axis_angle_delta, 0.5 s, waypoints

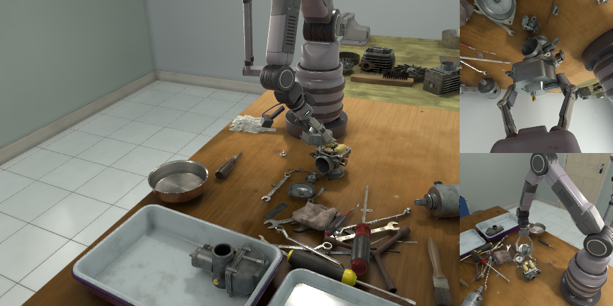R 325 22 154, -35 47 -81, -80 -60 0, 66. Camera 1263 57 628, -83 -24 -50, -25 97 -5

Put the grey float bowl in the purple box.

position: 8.6 -7.7 -1.0; rotation: 0.01 0.00 -1.00 35.2; gripper: 5.2
